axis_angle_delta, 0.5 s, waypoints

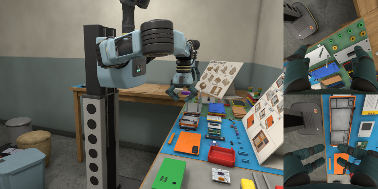R 342 -72 108, 0 0 -100, 100 0 0, 25, tips 19 -20 109, 19 22 109, -19 22 109, -19 -22 109. L 331 370 154, 0 0 -100, 50 87 0, 112, tips 19 66 131, 19 -66 131, -19 -66 131, -19 66 131. Base. Camera 454 -912 321, -33 92 -21, 94 34 1

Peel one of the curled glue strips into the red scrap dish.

right position: 0.0 0.0 -4.7; rotation: -0.15 0.17 0.97 0.5; gripper: 0.0; thumb: 0.0 1.2 -0.7; index: 0.0 -1.8 -1.0; middle: 0.0 -1.8 -1.0; ring: 0.0 1.8 -1.0
left index: 0.0 0.0 0.0; middle: 0.0 0.0 0.0; ring: 0.0 0.0 0.0
base: 0.0 0.0 0.0
